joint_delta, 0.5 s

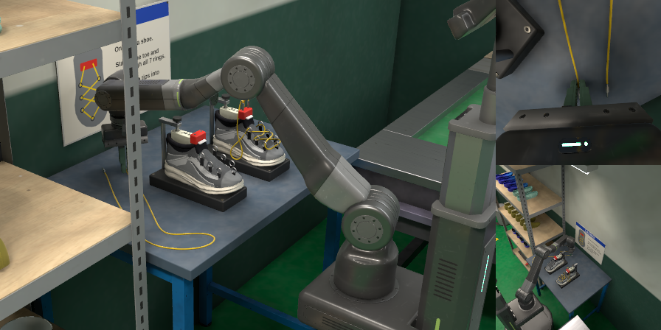R joints -17 51 47 0 82 -127, 705 129 12, 0 0 -100, 59 81 0, 4. Torso joints 302. Base. Camera -530 1361 859, 51 -74 -44, -82 -58 3

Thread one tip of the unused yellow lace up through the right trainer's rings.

R482444474500583567496 B500500500
